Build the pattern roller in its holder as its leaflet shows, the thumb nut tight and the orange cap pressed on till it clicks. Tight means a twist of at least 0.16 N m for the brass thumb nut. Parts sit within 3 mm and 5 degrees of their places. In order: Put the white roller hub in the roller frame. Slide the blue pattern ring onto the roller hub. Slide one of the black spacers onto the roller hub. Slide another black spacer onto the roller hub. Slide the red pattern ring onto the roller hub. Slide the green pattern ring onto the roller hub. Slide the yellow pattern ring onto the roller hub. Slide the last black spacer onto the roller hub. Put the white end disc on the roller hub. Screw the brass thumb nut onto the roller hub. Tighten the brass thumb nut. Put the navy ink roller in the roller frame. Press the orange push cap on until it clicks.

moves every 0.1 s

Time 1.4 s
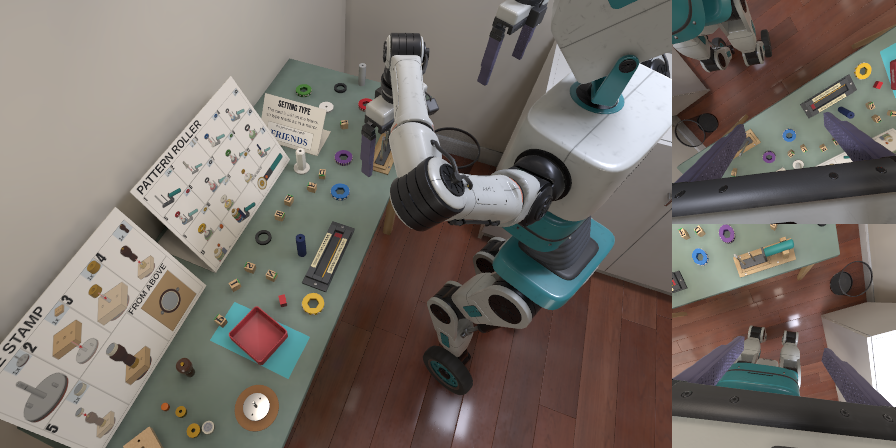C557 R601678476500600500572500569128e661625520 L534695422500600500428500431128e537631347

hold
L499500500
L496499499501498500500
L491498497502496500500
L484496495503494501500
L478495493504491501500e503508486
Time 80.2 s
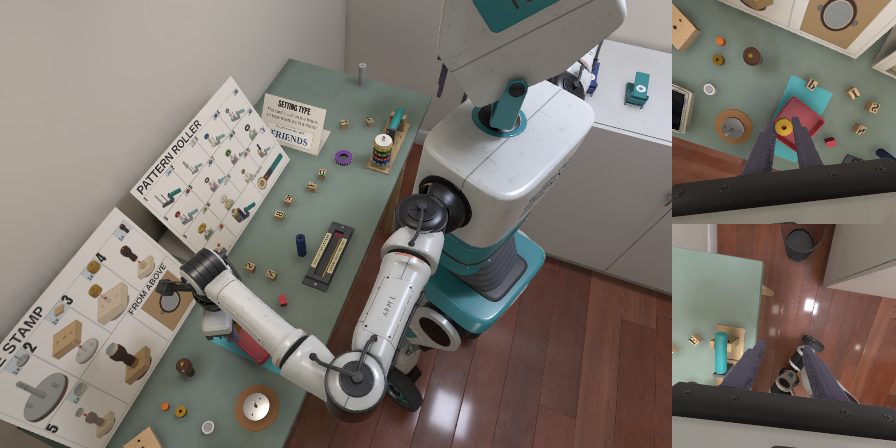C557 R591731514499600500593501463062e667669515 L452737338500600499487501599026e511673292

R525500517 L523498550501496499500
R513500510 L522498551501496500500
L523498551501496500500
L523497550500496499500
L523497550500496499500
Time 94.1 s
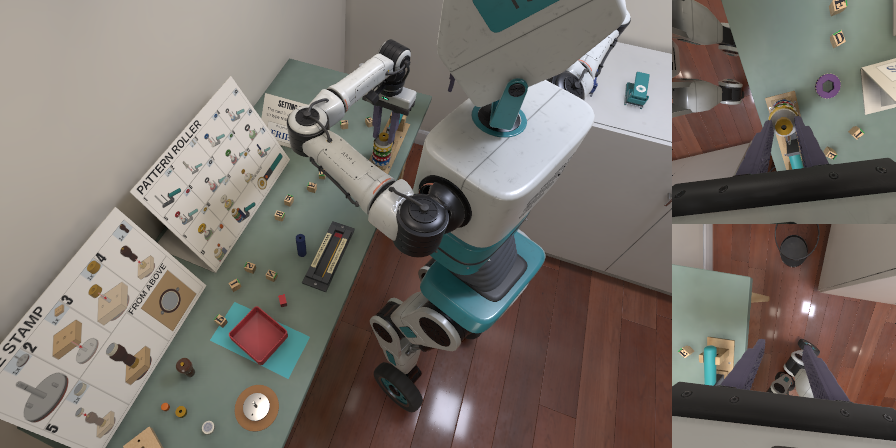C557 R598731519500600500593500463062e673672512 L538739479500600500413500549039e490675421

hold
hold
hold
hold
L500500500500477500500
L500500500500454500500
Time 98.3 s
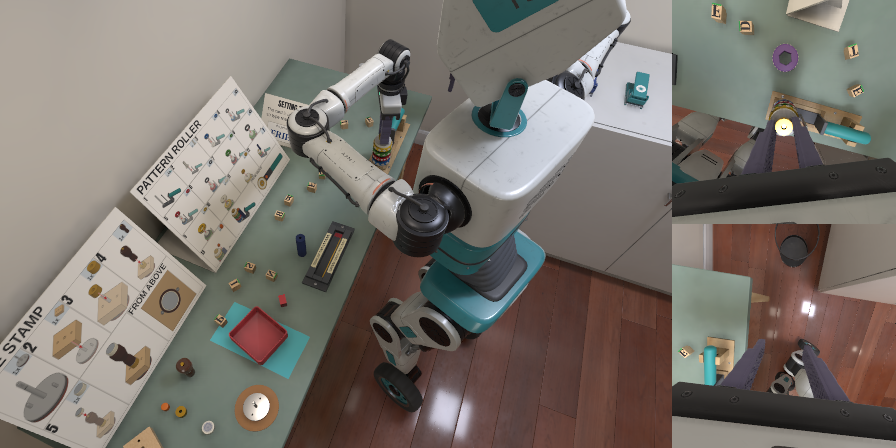C557 R598731519500600500593500463062e673672512 L538739479500600500506500600026e490675421

L500500500500555500500
L500500500500555500500
L500500500500556500500
L500500500500556500500
L500500500500555500500
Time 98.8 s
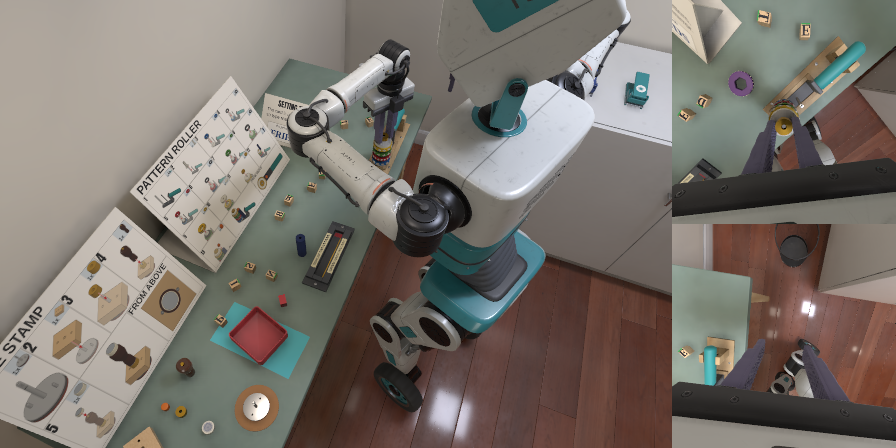C557 R598731519500600500593500463062e673672512 L538739479500600500589500545026e490675421

L500500500500555500500
L501500500500556500500
L501500500500556500500
L500500500500555500500
L500500501500555500500
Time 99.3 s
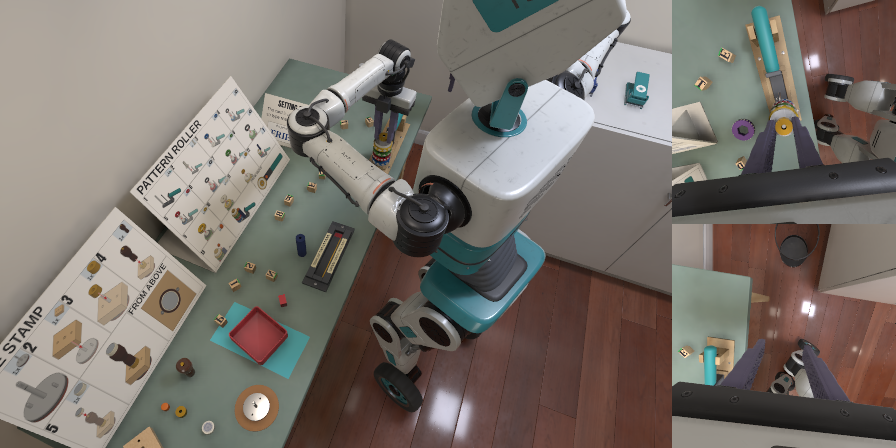C557 R598731519500600500593500463062e673672512 L538739479500600500584500446026e490675421

L500500501500555500500
L500500500500556500500
L500500500500556500500
L500500500500555500500
L501500500500555500500
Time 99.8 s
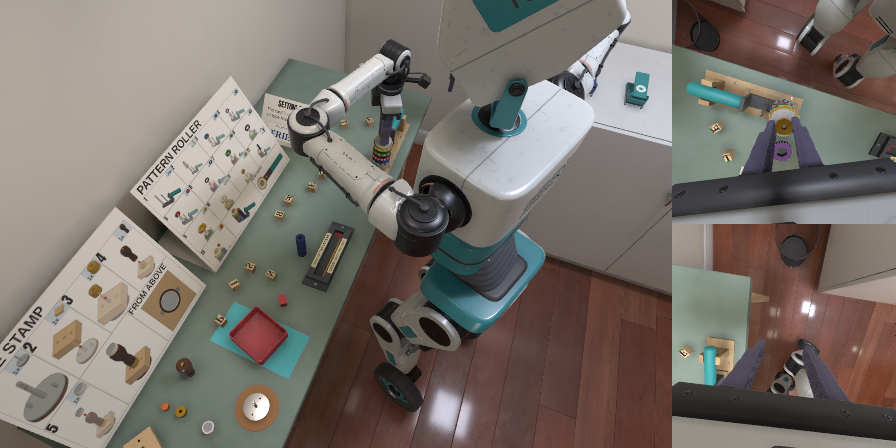C557 R598731519500600500593500463062e673672512 L538739479500600500496500400026e490675421

L501500500500555500500
L500500500500556499500
L500500500500556499500
L500500500500555500500
L501500500500555500500
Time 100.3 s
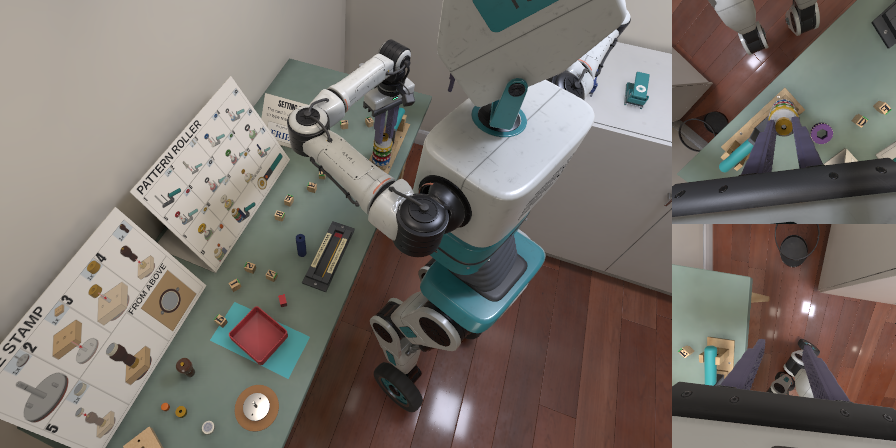C557 R598731519500600500593500463062e673672512 L538739479500600500412500453026e491675421

L500500500500555500500
L500500500500556499513
L500500500500556500500
L500500500500551500500
L500500500500532500500
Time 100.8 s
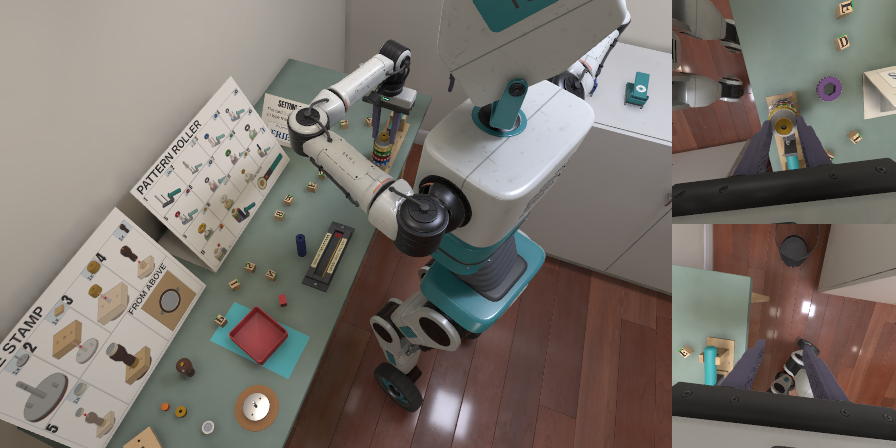C557 R598731519500600500593500463062e673672512 L538739479500600500411500547039e490675421

L500500500500512500500
hold
hold
hold
hold
L500500500500476500500
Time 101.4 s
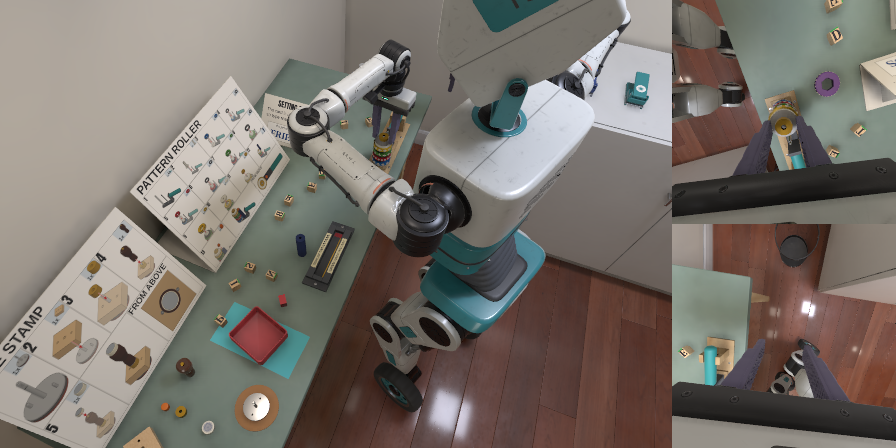C557 R598731519500600500593500463062e673672512 L538739479500600500412500547039e490675421

L500500500500453500500
L500500500500445500500
L500500500500445500500
L500500500500445500500
L500500500500445500500
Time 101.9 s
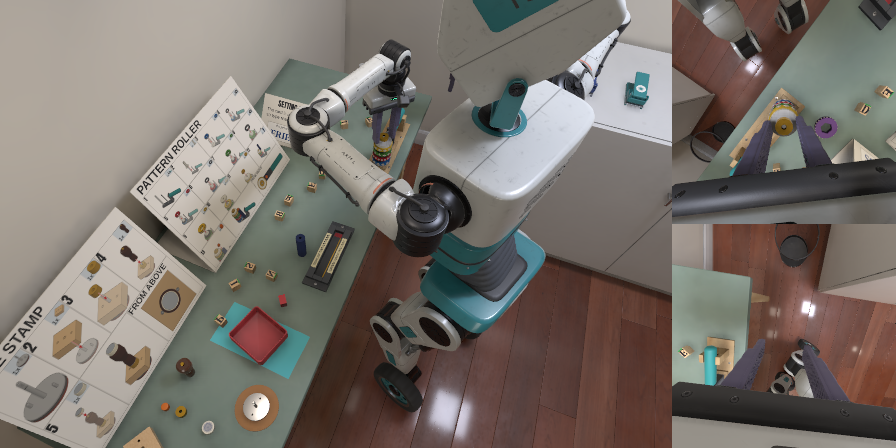C557 R598731519500600500593500463062e673672512 L538739479500600500414500449039e491675421

L500500500500445500500
L500500500500445500500
L500500500500444500500
L500500500500444500500e499505500
L500500500500445500500
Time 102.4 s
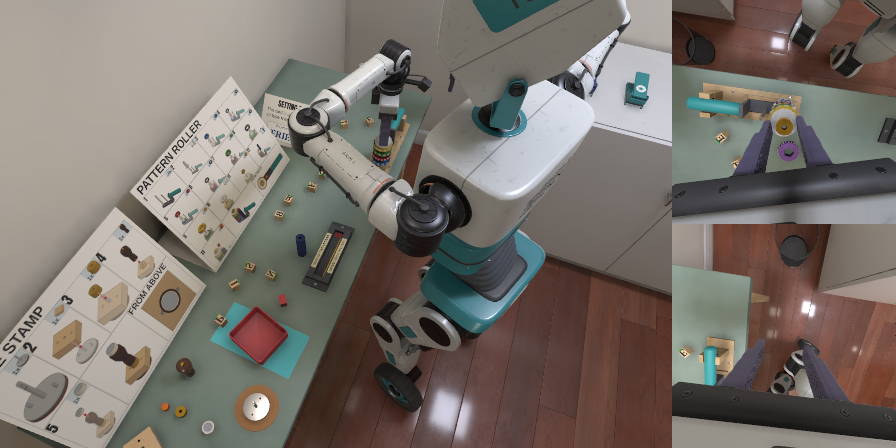C557 R598731519500600500593500463062e673672512 L538739479500600500491500400039e491675421

L500500500500445500500
L500500500501445500500
L500500500501445500500
L499500500500445500500
L500500500500444500500
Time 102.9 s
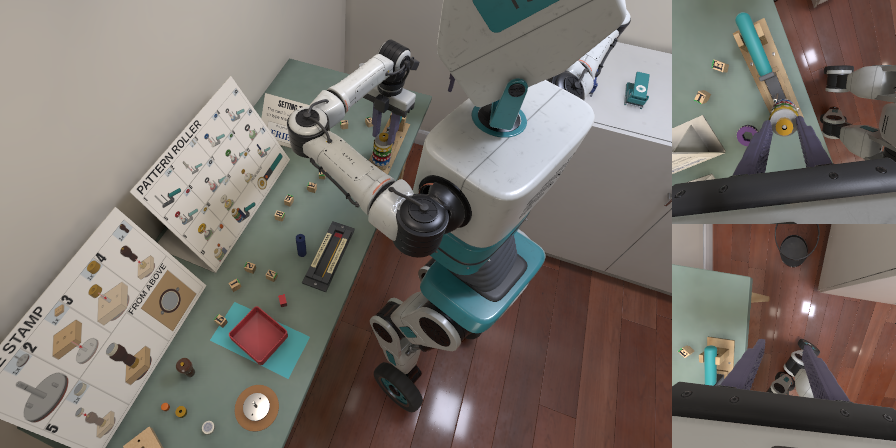C557 R598731519500600500593500463062e673672512 L538739479500600500587500450039e490676421

L500500500500444500500
L500500500500445500500
L500500500500445500500
L500500500500445500500
L500500500500445500500
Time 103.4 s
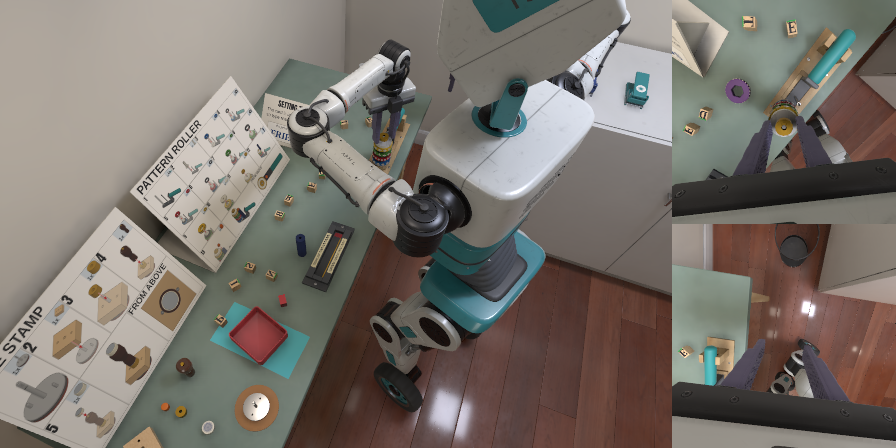C557 R598731519500600500593500463062e673672512 L538739479500600500592500540039e490675421

L500500500500445500500
L500500500500445500500
L500500500500444500500
L500500500500444500500
L500500500500445500460
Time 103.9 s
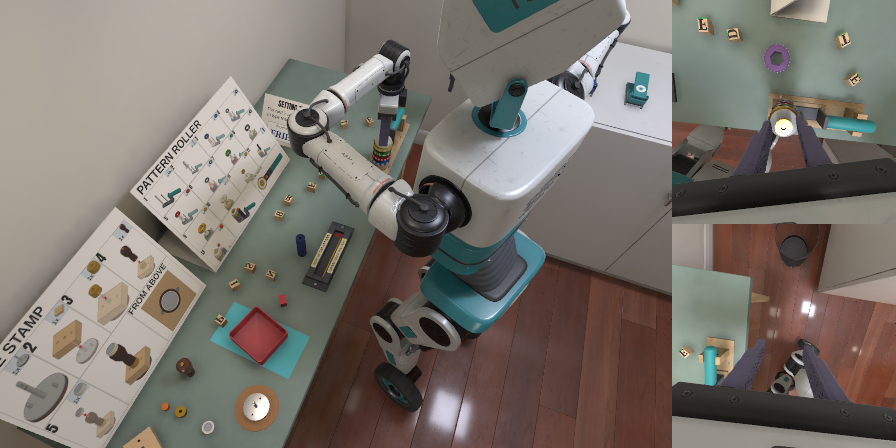C557 R598731519500600500593500463062e673672512 L538739479500600500511500599039e490675421

L500500500500445500500
L500500500500449500500
L500500500500468500500
L500500500500488500500
hold
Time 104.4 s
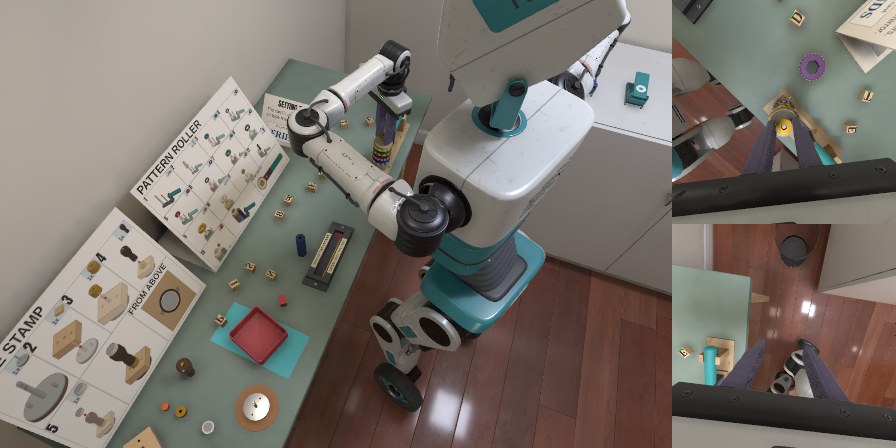C557 R598731519500600500593500463062e673672512 L538739479500600500444500583026e490675421

hold
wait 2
L500500500500523500500
L500500500500546500500
L500500500500555500500
L500500500500555500500
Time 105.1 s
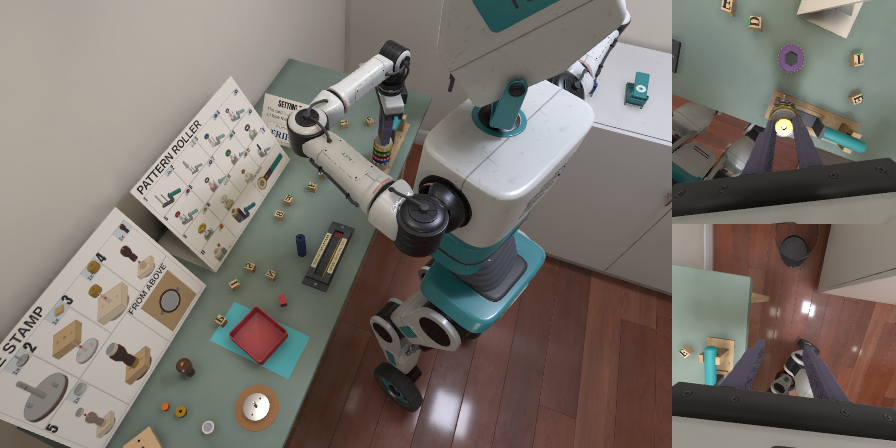C557 R598731519500600500593500463062e673672512 L538739479500600500495500600026e490675421

L500500500500556500500
L500500500500556500500
L500500500500555500500
L500500500500555500500
L500500500500555500500
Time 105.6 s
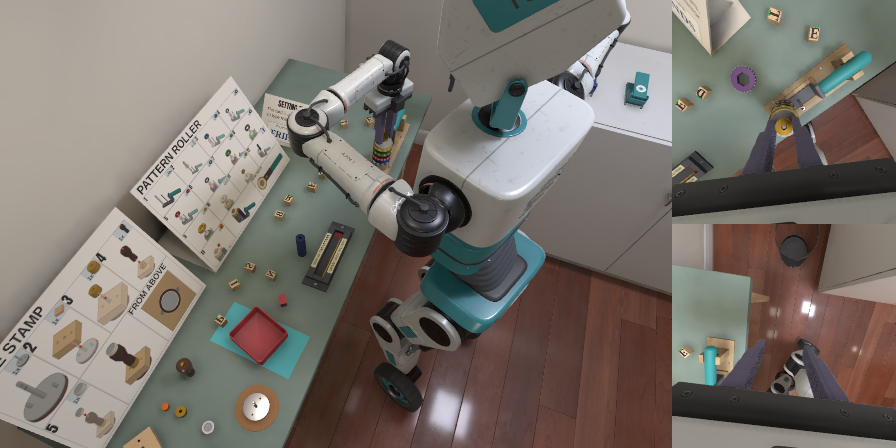C557 R598731519500600500593500463062e673672512 L538739479500600500584500555026e490675421

L500500500500556500500
L500500500500556500500
L500500500500555500500
L500500500500555500500
L500500500500556500500
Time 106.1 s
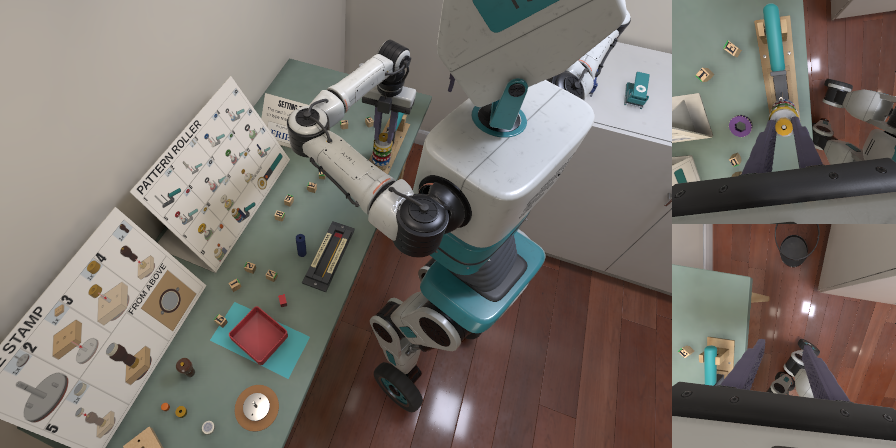C557 R598731519500600500593500463062e673672512 L538739479500600500589500455026e490675421

L500500500500556500500
L500500500501555500500
L500500500501555500500
L500500500500555500500
L500500500500555500500
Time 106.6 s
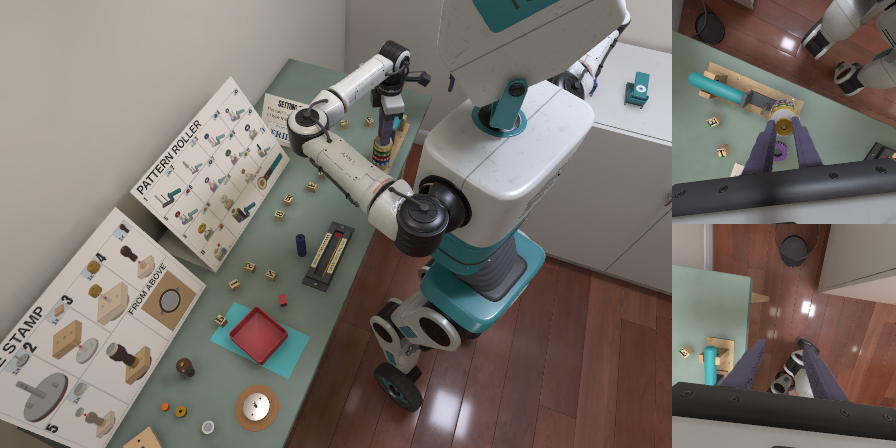C557 R598731519500600500593500463062e673672512 L538739479500600500507500400026e490675421

L500500500500556500500
L500500500500556500500
L500500500501555500500
L500500500501555500500
L500500500500556500500
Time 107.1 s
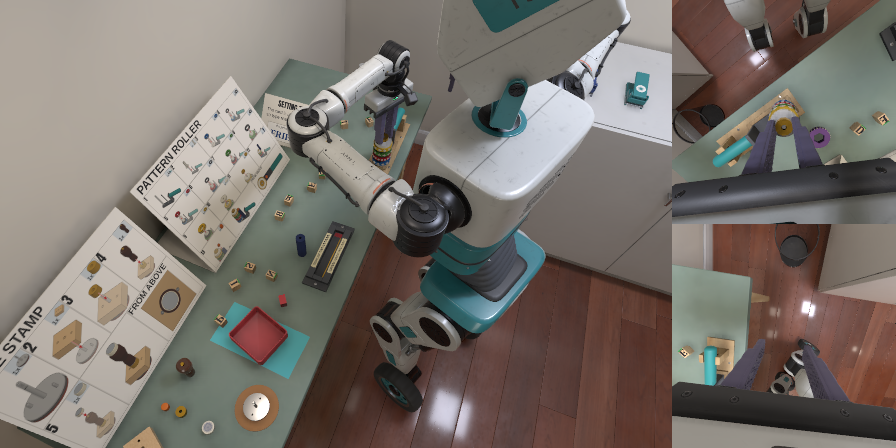C557 R598731519500600500593500463062e673672512 L538739479500600500417500444026e490675421

L500500500500556500500
L500500500500555500513
L500500500500555500500
L500500500500552500500
L500500500500532500500
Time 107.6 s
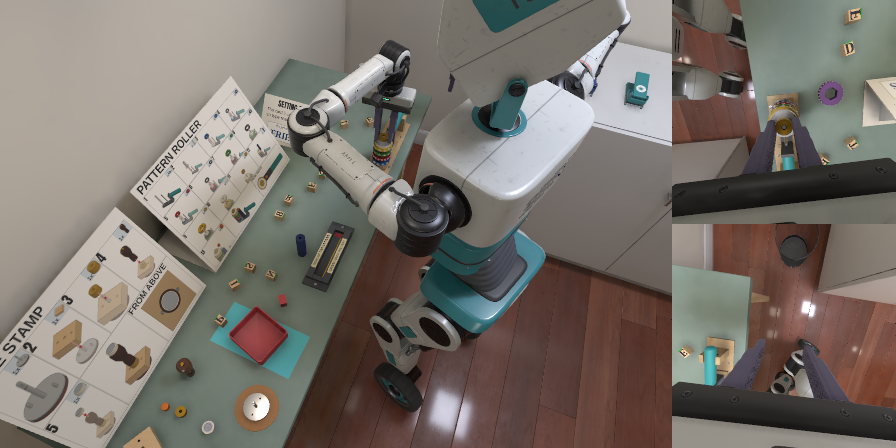C557 R598731519500600500593500463062e673672512 L538739479500600500409500541027e490675421

L500500500500511500500
hold
hold
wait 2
L500500500500479500500
L500500500500458500500
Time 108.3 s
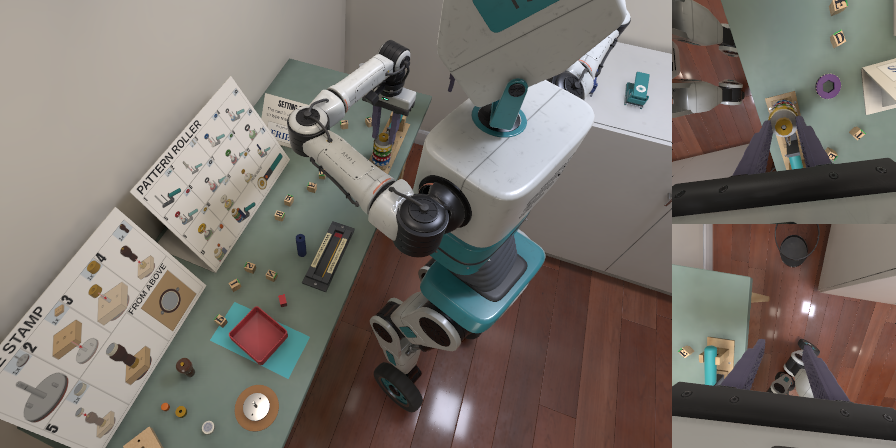C557 R598731519500600500593500463062e673672512 L538739479500600500412500547039e490675421

L500500500500450500500
L500500500500449500500
L500500500500449500500
L500500500500449500500
L500500500500449500500
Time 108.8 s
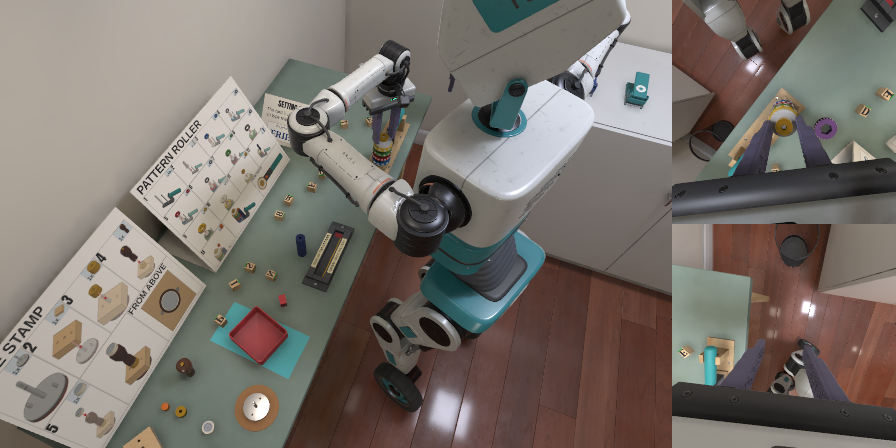C557 R598731519500600500593500463062e673672512 L538739479500600500415500448039e490675421

L500500500500449500500
L500500500500449500500
L500500500500449500500e499504500
L500500500500449500500
L501500500500449500500
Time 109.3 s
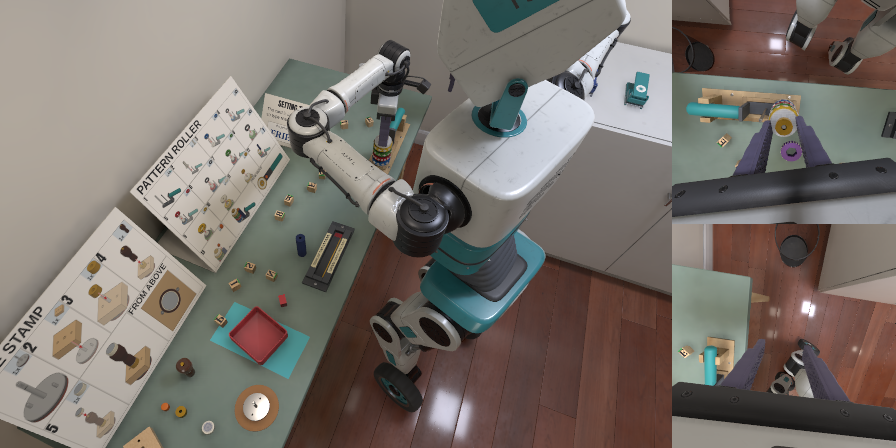C557 R598731519500600500593500463062e673672512 L538739479500600500484500401039e490676421

L500500500500449500500
L500500500500449500500
L500500500500449500500
L500500500500449500500
L500500500500449500500
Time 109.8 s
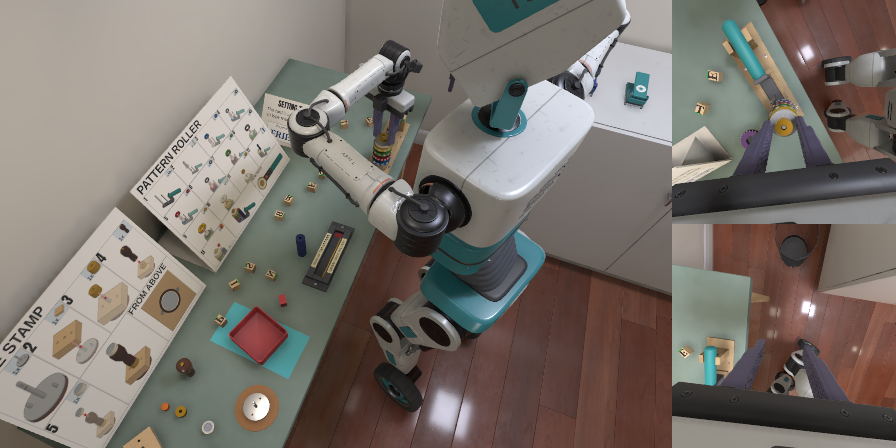C557 R598731519500600500593500463062e673672512 L538739479500600500578500438039e490675421

L500500500500449500500
L500500500500449500500
L500500500500449500461
L500500500500449500500
L500500500500452500500
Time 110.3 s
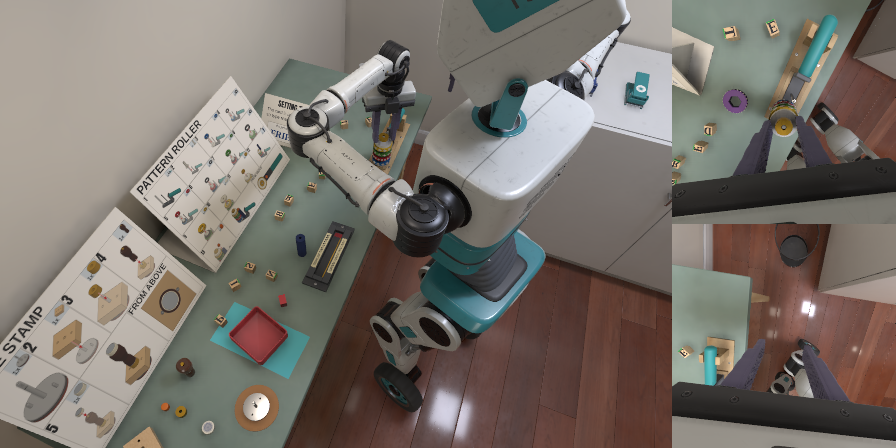C557 R598731519500600500593500463062e673672512 L538739479500600500598500519039e490675421

L500500500500470501500
hold
L500500500500499500500
hold
hold
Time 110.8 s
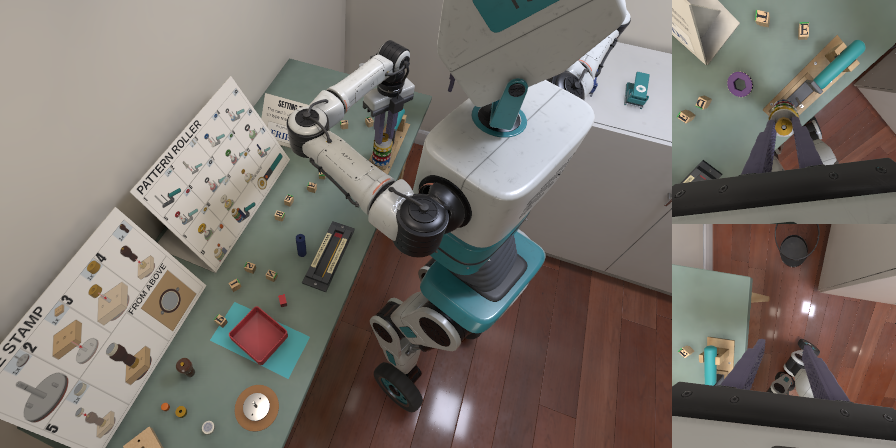C557 R598731519500600500593500463062e673672512 L538739479500600500585500553027e490675421

hold
L500500500500522500500
L500500500500544500500
L500500500500553500500
L500500500500553500500
